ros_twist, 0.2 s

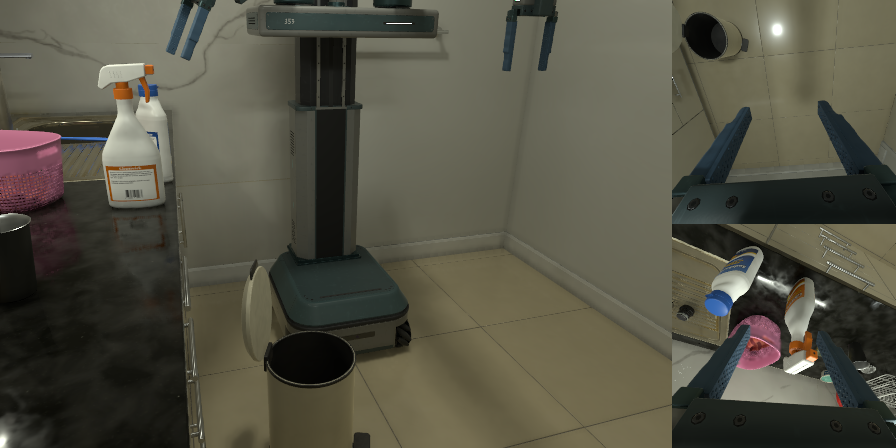R 669 -545 1140, 6 -42 -91, 95 29 -7, 80. L 794 170 1117, 0 0 -100, 0 100 0, 80. Camera 1754 -562 1188, -89 28 -37, 30 95 2

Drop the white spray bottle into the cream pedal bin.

right_twist: {linear: {x: 0.139, y: -0.025, z: 0.020}, angular: {x: -0.18, y: -0.14, z: -0.64}}
right_gripper: {position: 0.080}
left_twist: {linear: {x: 0.000, y: 0.000, z: 0.000}, angular: {x: 0.00, y: 0.00, z: 0.00}}
left_gripper: {position: 0.080}
